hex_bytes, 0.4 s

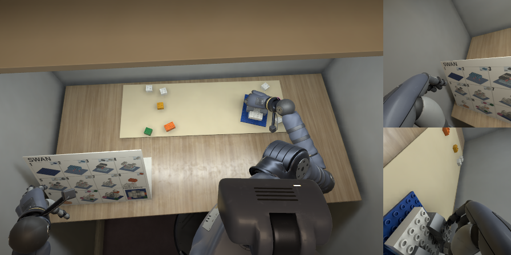R 316 1027 554, 13 82 56, -98 0 22, 14, tips 14 27 124, 15 68 125, 7 45 63, -10 42 56, -22 42 51. L -403 758 58, 0 100 0, 74 0 -68, 96, tips 15 12 123, 21 -106 124, 4 -106 125, -13 -107 122, -28 -104 102. Camera 1098, 2 93 37, 100 -2 0

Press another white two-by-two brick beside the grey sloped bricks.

7CF81F7B9801800801DF67D26F784C7D69108538008008008077FC7F88008008008027FF800800800801000800800800800800800800800800800800800800800800
